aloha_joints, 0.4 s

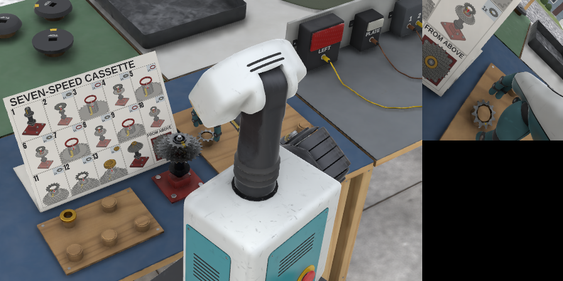R joints 33 30 56 31 -54 -10, 571 -507 49, 1 -1 -100, 99 -14 1, 67, tips 15 6 125, 24 87 126, 6 88 125, -10 40 66, -22 39 59. Torso joints 430. Base. Camera -472 590 1296, 52 -56 -65, -71 -70 3
[0.573, 0.521, 0.970, 0.537, -0.949, -0.180, 0.70, 0.015, 0.006, 0.125, 0.024, 0.087, 0.126, 0.006, 0.088, 0.125, -0.010, 0.040, 0.066, -0.022, 0.039, 0.059, 0.430, 0.000, 0.000, 0.000]

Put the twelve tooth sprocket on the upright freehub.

[0.586, 0.516, 0.923, 0.550, -0.922, -0.215, 0.69, 0.015, 0.006, 0.125, 0.024, 0.088, 0.126, 0.006, 0.087, 0.125, -0.010, 0.040, 0.066, -0.022, 0.039, 0.059, 0.430, 0.000, 0.000, 0.000]
